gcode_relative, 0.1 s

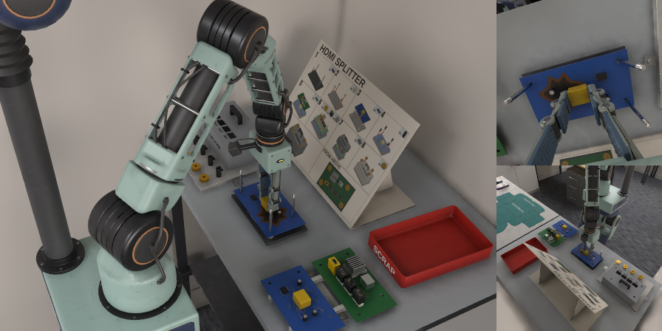R 422 239 904, 1 1 -100, -1 100 1, 31. Base. Camera -137 -770 1970, 34 69 -64, 89 -45 0

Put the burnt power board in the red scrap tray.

G91 G1 X0.0 Y0.1 Z9.0 A0.0 B0.0 C0.0 S23.4
